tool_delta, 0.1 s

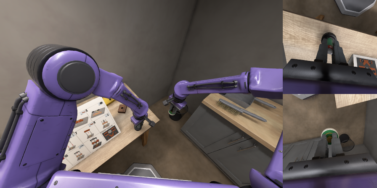R 209 544 336, 0 100 0, -56 0 83, 15. L -12 605 265, 0 100 0, -76 0 -65, 17. Base. Camera 685, 0 75 66, 100 0 0

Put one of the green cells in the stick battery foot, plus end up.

R500500500500500500486 L500500502500500500483 B500500500
